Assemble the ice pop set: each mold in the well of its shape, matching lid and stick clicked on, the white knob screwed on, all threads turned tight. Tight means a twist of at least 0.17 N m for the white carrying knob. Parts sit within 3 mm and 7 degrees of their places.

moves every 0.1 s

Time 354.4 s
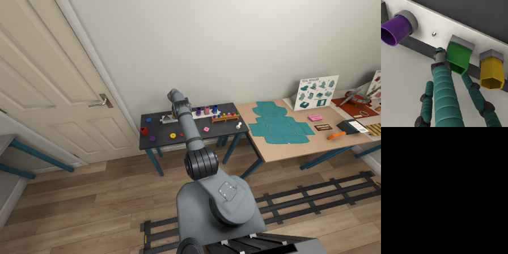C552 R487697454516585549474552419073e489614364 E491552

R498469499500496500500
R496461497500493500500
R488460492500488500500
R480469486500484500500
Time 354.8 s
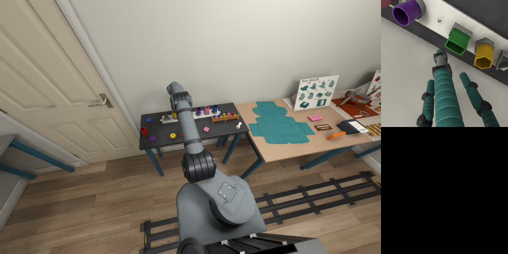C552 R483681452509585551486552416065e489599361 E491552

R474482484500482500500
R472494482500481500500
R472500482500481501500
R471501482500481501500
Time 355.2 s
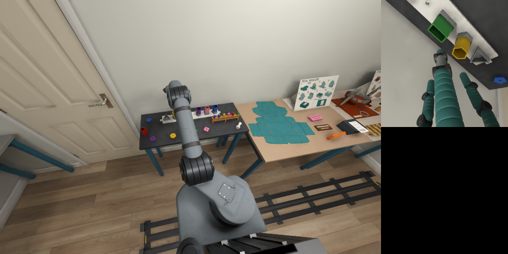C552 R471678444494585553510553416065e488588355 E491552

R472500482499481501500
R472500481499481501500
R472501481500481501500
R471501481500481501500
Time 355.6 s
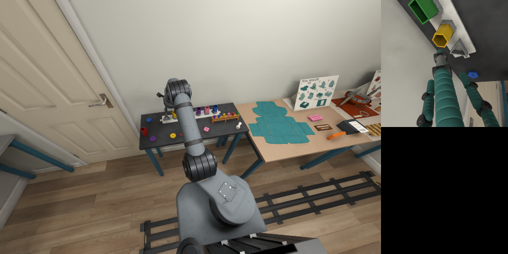C552 R459679436479585549533553422065e488581355 E491552

R471500481500481501500
R472499481500481501500
R471500481500480501500e506495506
R471500481500480502500e505498506
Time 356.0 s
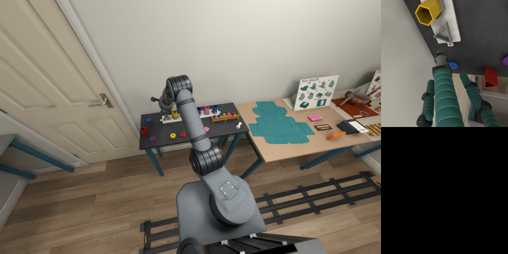C552 R447678428466584542553554435065e489577356 E491552

R472500481499480502500e502501504
R470499481500480502500e499503502
R470500480500480501500e497505502
R471500480500481501500
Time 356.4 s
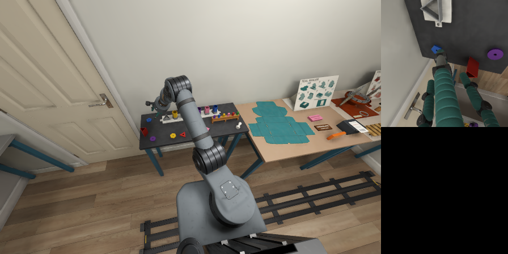C552 R434679419454584530569555453065e489578357 E491552

R472499481500481501500
R472500480500481501500
R472500480500481501500
R472500480500480501500
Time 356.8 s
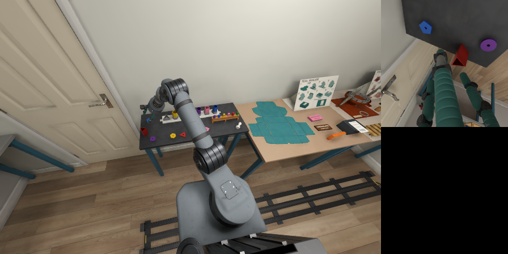C552 R422679410447583516579555474065e485582357 E491552

R473501480501481501500
R474503480501481501500
R475512482500482501500
R478524484500483501500
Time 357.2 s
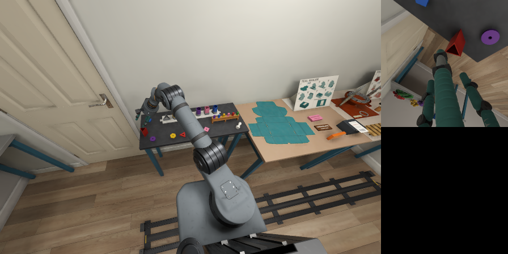C552 R411682402444583501583556498065e481590359 E491552

R485532489500487501500
R493532495500492501500
R499525499500495501500
R500518500500497501500
